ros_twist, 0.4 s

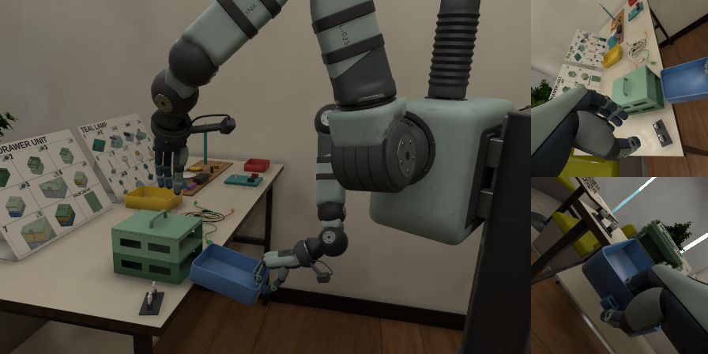R 385 81 790, 32 21 -92, 73 57 38, 10, tips 13 25 105, 18 49 106, 3 47 105, -10 44 102. L 404 318 1092, -1 0 -100, -88 47 1, 26, tips 12 -20 104, 18 -59 105, 4 -59 105, -11 -59 102. Base. Camera -197 769 1323, 63 -73 -27, -75 -66 4

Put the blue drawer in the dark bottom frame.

right_twist: {linear: {x: -0.004, y: 0.011, z: -0.005}, angular: {x: 0.01, y: -0.02, z: -0.01}}
right_gripper: {position: 0.000}
right_thumb: {thumb_x: 0.000, thumb_y: 0.000, thumb_z: 0.000}
right_index: {index_x: 0.000, index_y: 0.000, index_z: 0.000}
right_middle: {middle_x: 0.000, middle_y: 0.000, middle_z: 0.000}
right_ring: {ring_x: 0.000, ring_y: 0.000, ring_z: 0.000}
left_twist: {linear: {x: 0.000, y: 0.000, z: 0.000}, angular: {x: 0.00, y: 0.00, z: 0.00}}
left_gripper: {position: 0.026}
left_thumb: {thumb_x: 0.000, thumb_y: 0.000, thumb_z: 0.000}
left_index: {index_x: 0.000, index_y: 0.000, index_z: 0.000}
left_middle: {middle_x: 0.000, middle_y: 0.000, middle_z: 0.000}
left_ring: {ring_x: 0.000, ring_y: 0.000, ring_z: 0.000}
cmd_vel: {linear: {x: 0.000, y: 0.000}, angular: {z: 0.000}}
